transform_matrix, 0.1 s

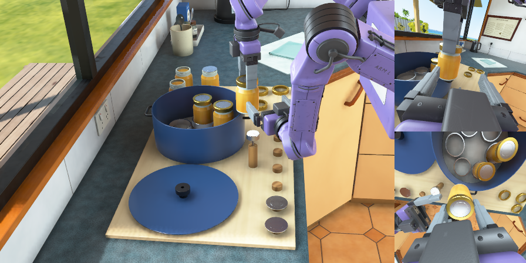R 461 -74 242, -1 0 -100, 27 -96 0, 61. L 409 -22 186, 32 -95 0, -95 -32 0, 94. Base. Camera 481 1163 817, 9 -85 -51, -100 -7 -6
right matrix: 0.964 0.267 -0.006 0.461 0.267 -0.964 -0.002 -0.074 -0.006 0.001 -1.000 0.242; gripper: 0.061
left matrix: 0.004 -0.949 0.317 0.409 -0.001 -0.317 -0.949 -0.022 1.000 0.004 -0.002 0.186; gripper: 0.094
base: 0.000 0.000 0.000

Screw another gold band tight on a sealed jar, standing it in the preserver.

right matrix: 0.595 0.804 -0.003 0.486 0.804 -0.595 -0.005 -0.075 -0.006 0.000 -1.000 0.242; gripper: 0.051
left matrix: 0.003 -0.949 0.316 0.408 0.000 -0.316 -0.949 -0.022 1.000 0.003 -0.001 0.187
